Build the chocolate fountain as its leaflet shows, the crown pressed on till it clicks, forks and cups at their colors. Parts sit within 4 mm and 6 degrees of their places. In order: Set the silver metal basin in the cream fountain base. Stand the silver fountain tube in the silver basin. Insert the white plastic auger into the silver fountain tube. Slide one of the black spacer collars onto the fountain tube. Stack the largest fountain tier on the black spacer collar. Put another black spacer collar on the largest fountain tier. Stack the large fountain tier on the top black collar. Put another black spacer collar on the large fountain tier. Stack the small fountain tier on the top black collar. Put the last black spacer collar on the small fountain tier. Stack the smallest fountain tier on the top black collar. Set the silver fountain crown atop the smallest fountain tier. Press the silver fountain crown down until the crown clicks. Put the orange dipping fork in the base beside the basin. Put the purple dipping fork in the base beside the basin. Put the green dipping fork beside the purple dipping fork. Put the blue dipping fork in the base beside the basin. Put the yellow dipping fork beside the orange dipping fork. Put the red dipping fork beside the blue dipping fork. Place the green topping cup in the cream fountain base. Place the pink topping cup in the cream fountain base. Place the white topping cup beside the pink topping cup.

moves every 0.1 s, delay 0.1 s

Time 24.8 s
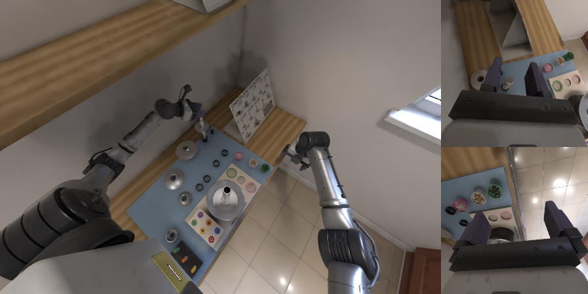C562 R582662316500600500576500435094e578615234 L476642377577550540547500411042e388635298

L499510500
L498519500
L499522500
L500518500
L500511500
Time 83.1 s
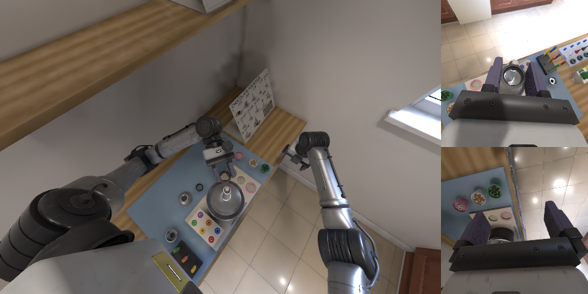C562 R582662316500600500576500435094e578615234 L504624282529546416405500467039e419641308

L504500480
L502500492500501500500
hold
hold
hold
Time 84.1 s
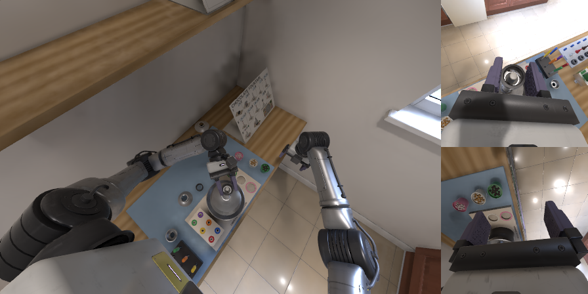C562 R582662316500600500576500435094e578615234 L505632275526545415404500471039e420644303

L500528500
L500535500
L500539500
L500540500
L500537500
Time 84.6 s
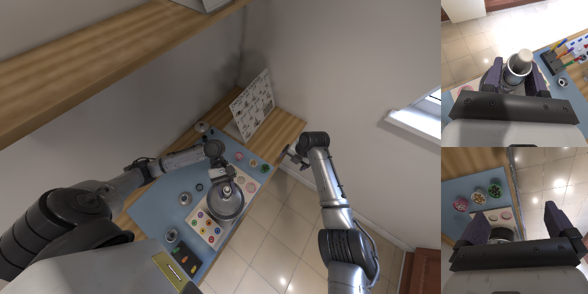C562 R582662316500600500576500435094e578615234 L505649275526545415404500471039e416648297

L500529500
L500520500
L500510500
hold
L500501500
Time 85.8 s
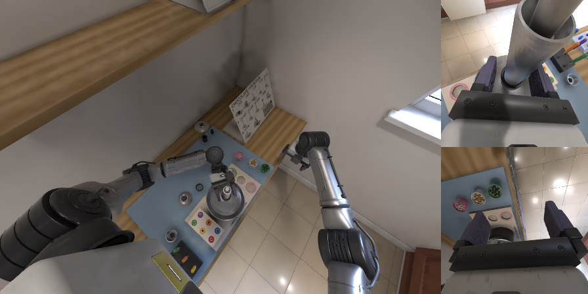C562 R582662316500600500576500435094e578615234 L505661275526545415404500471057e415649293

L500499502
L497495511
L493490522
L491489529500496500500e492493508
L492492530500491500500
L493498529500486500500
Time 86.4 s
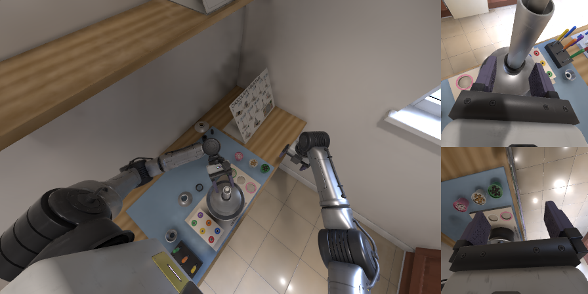C562 R582662316500600500576500435094e578615234 L503657285530545416406500467057e413647297

L494502530500482500500
L494505531500481500500
L494507530500481500500
L494509530500481500500
L493510530500480500500
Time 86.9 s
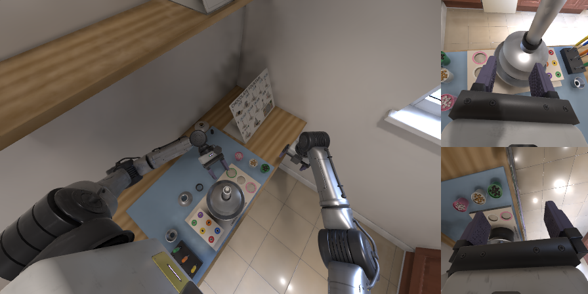C562 R582662316500600500576500435094e578615234 L499659301555545430422500438057e403645295

L493510531500480500500
L493510531500481500500
L494511530500481500500
L494512530500481501500
L493512530501481500500
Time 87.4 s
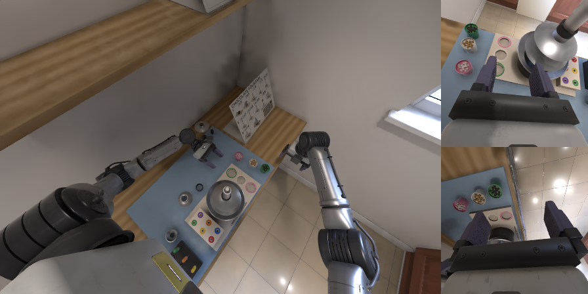C562 R582662316500600500576500435094e578615234 L496664317577545454449500414057e396644290

L493512531501480500500e497505486
L493513530500480500500
L493513529500481500500
L492513530500481500500
L492513531500480500500
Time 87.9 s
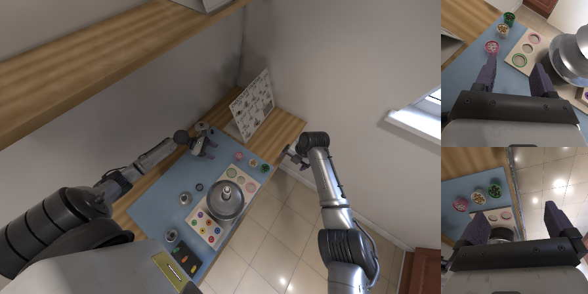C562 R582662316500600500576500435094e578615234 L492671334588545484482500402057e394647284

L492513530500480500500
L491513530500481500500
L491513530500481500500
L491513530500481501500
L491513530500480501500
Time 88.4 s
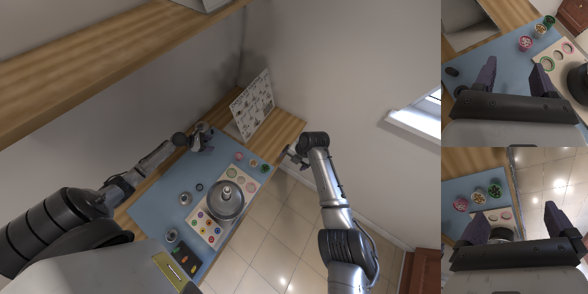C562 R582662316500600500576500435094e578615234 L487678350588545516518500402057e396650279

L491513531501480500500
L491513530501481500500
L490513530500481500500
L490513530500480500500
L490513530500480500500
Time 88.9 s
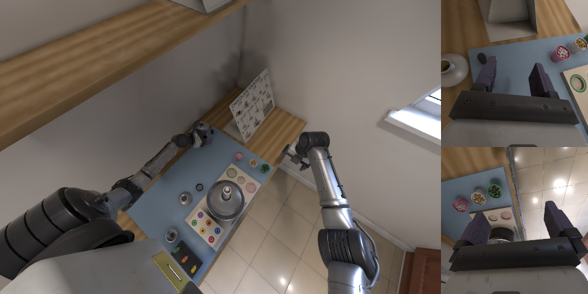C562 R582662316500600500576500435094e578615234 L482686367576545546552500414057e403653277

L490513529500481500500
L489512530500481501500
L489512530500480501500
L489512530500480500500
L489512529500480500500
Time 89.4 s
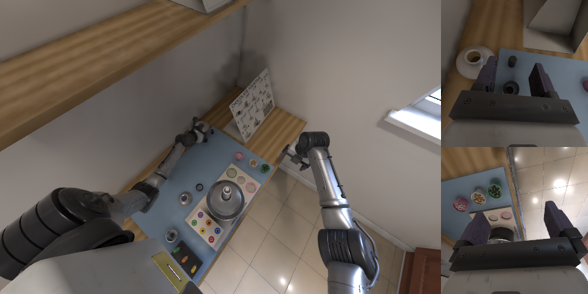C562 R582662316500600500576500435094e578615234 L476692383555545570579500438057e419658275

L488511530500480500500
L488510530500480500500e554497510
L488510530500480501500e554492515
L489509529500481501500e551486521
L488508528500482501500e549481526
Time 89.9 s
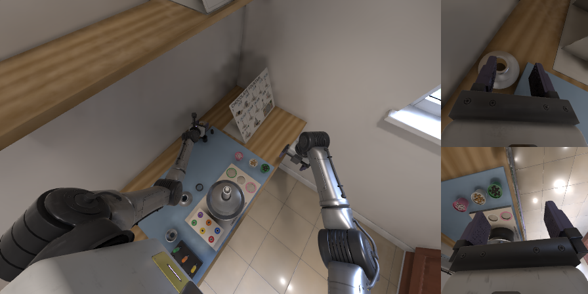C562 R582662316500600500576500435094e578615234 L470698399527545585595500470057e444657280

L491506523500484500500e539480525
L494504516499488500500
L496502509
L498500503500498500500
hold
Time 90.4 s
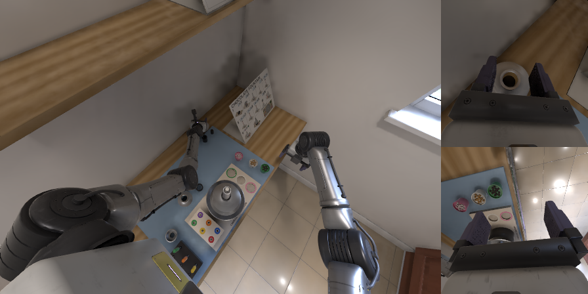C562 R582662316500600500576500435094e578615234 L466700408509546589599500490057e460649291

hold
L500507501
L500514501
L499517500
L500515500
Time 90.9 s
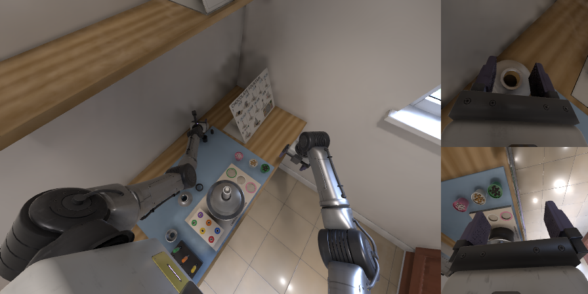C562 R582662316500600500576500435094e578615234 L466704408509545589600500490057e458648293

L499509500
L500502500
hold
hold
L500500500500500500460
L500500500500500500460
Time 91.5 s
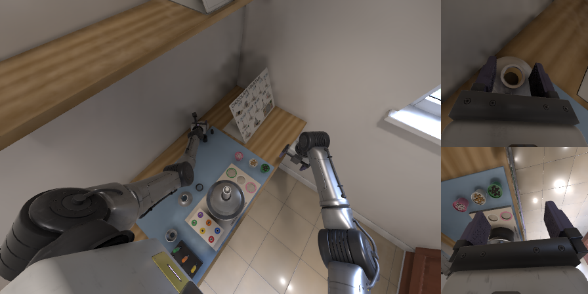C562 R582662316500600500576500435094e578615234 L466707408509545589600500490057e456648295

L500500500500500500460
hold
L500500500500500500460
L500500500500500500460
L500500500500500500490
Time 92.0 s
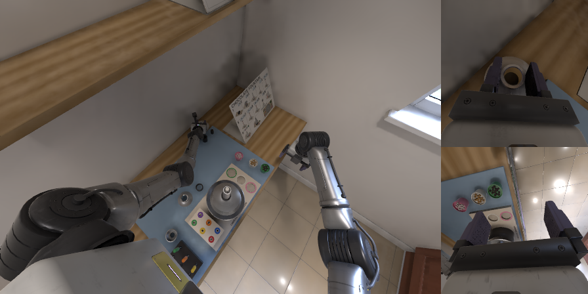C562 R582662316500600500576500435094e578615234 L466707408509545589600500490041e456648295

L500500500500500500490
L500498500500500500490
L501489500500501500500
L501479499500503500500
L502473497500507500500
L502470495500511500500
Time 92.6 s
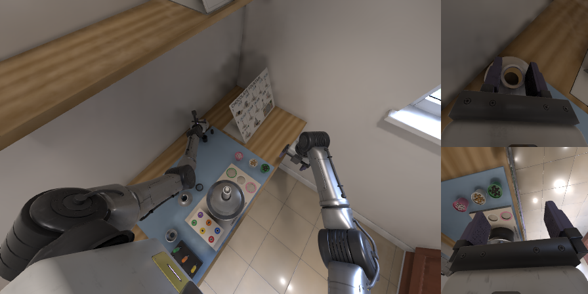C562 R582662316500600500576500435094e578615234 L467701408512546588599499487041e457649292

L504467493500514500500
L506464491501516500500e473512487
L507461489501517500500e469510490
L507458487500518500500
L508457485500519500500
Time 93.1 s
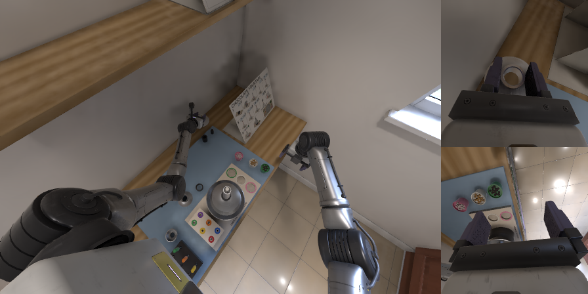C562 R582662316500600500576500435094e578615234 L469682403535546582592500461041e447655284

L509458483500520500500
L508459481500520499500
L508460480500519499500e471499504
L508460478501519500500
L509462475501519500500
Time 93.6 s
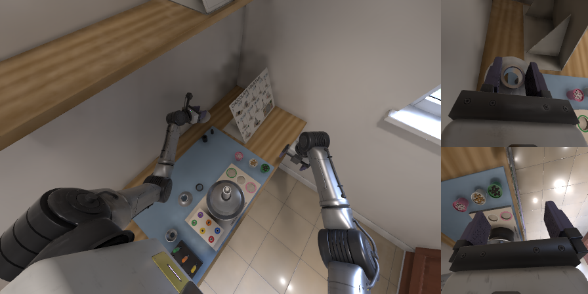C562 R582662316500600500576500435094e578615234 L474660392561546564573500431041e433656283

L510463473500519500500
L510465472500519499500
L510466471500519499500
L510468468500519500500
L511469466500519500500
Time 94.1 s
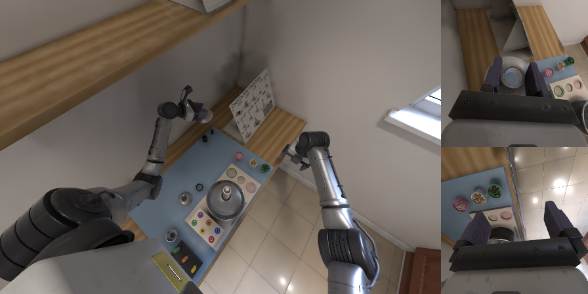C562 R582662316500600500576500435094e578615234 L479641376580545540544500410041e423654286

L511471465500519500500
L512473463499519499500
L512475462499519499500
L512478461500519499500
L512479460500519500500
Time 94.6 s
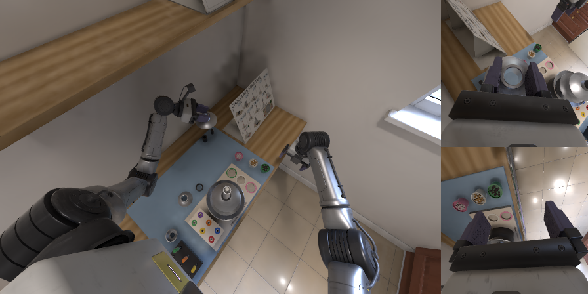C562 R582662316500600500576500435094e578615234 L485627356588546510511500401041e418652289

L512481458500519500500
L512483458500519499500
L512486457499519499500
L512488456499519500500
L513490456500519500500
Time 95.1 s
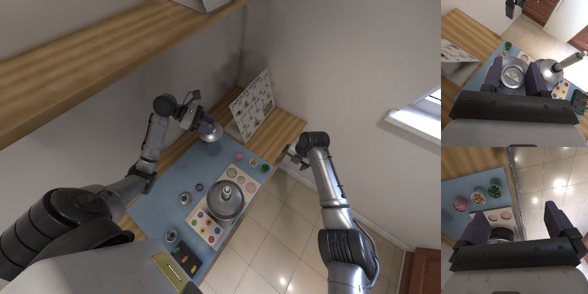C562 R582662316500600500576500435094e578615234 L492619332586546479476500403041e417651291

L513492457500519499500e495495506
L512494456499519499500e494495507
L511495456499519500500e503499504
L512497455500519499500e503498506
L513499456500518499500e499495508
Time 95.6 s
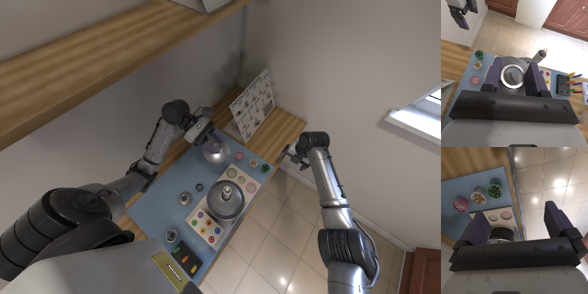C562 R582662316500600500576500435094e578615234 L498615308573546450444500417041e417650293

L511501457499518500500
L511502457499518500500
L512504456499519500500
L511506459500518500500e511498506
L508506467500514500500e506497507
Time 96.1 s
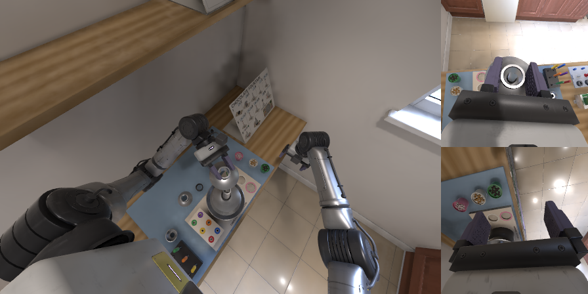C562 R582662316500600500576500435094e578615234 L504617284552546428419500442041e422650295

L505505477500510500500
L503502487500506499500
L502500496
hold
hold
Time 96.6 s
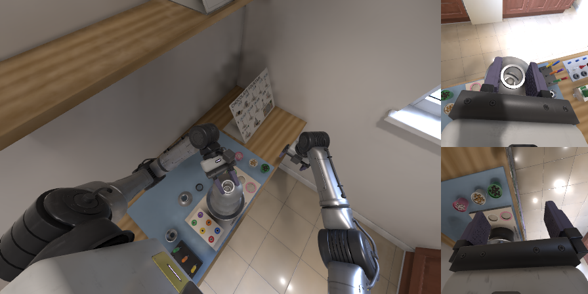C562 R582662316500600500576500435094e578615234 L506619275542546422412501453041e425649296

L500510501
L500520501
L499523500
L500521500
L500521500
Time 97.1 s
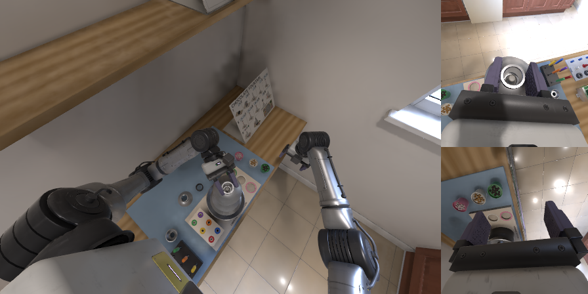C562 R582662316500600500576500435094e578615234 L506626275542545422412501453041e422651293

L500523500e492505487
L500530500e491506484
L500536500e489505484
L500536500e490504486
L500533500e492504488
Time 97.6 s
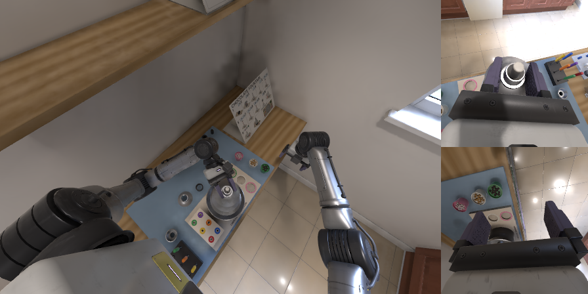C562 R582662316500600500576500435094e578615234 L506642275542545422412501453041e416653286

L500526500
L500518501
L500509501
hold
hold
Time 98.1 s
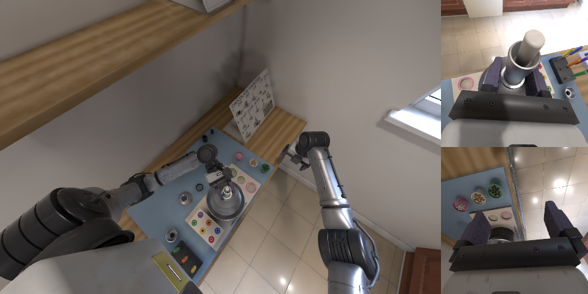C562 R582662316500600500576500435094e578615234 L506652275542545422412500453041e414654282

L500500500500500500517
hold
hold
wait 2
L500500500
L497497505
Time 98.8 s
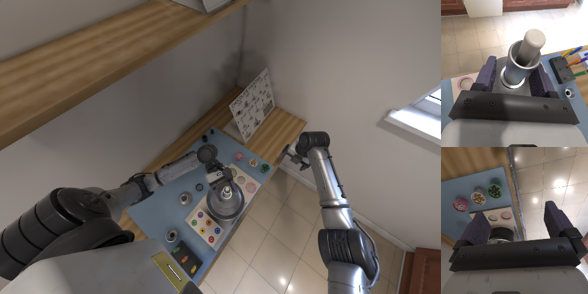C562 R582662316500600500576500435094e578615234 L506652275542545422412500453058e414654282

L492492515
L488489522
L486490522
L485495518
L484501515
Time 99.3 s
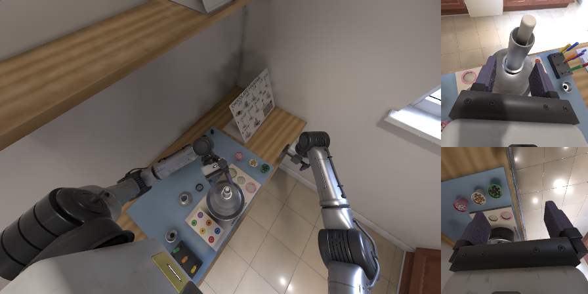C562 R582662316500600500576500435094e578615234 L501648283542545422412500453058e411652287

L481509513e484496498
L477518512e481496493
L474527510e478496490
L472537509
L472544506
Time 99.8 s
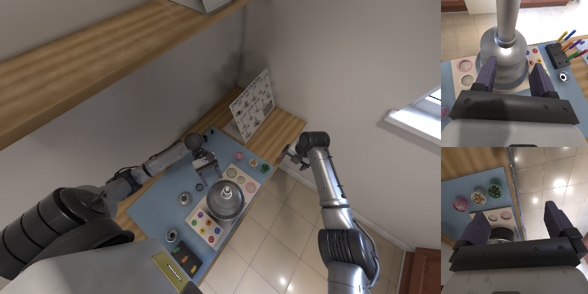C562 R582662316500600500576500435094e578615234 L490655290542545422412501453058e401649286

L474547505
L477548504
L480549504
L482549503
L483549503
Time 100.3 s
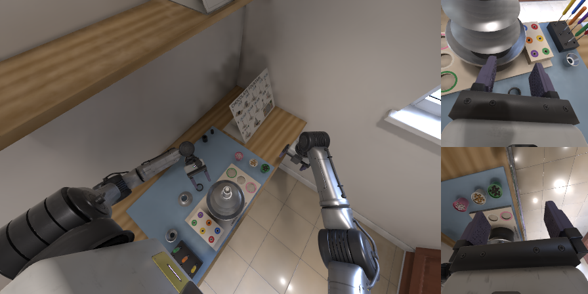C562 R582662316500600500576500435094e578615234 L477680293542545421412500453058e393648280

L486544503e507505494
L490535503
L495521502
L497509501
hold
